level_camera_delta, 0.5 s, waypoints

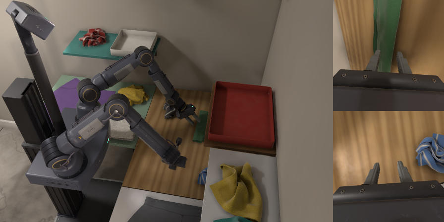R 27 1274 928, 14 88 44, 95 0 -30, 41. L 150 1371 1307, 63 77 -14, -75 64 17, 38. Base. Camera 2154, -1 70 72, 100 2 0

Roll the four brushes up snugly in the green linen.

R500501499500500500500 L485480500503500510503 B500500500
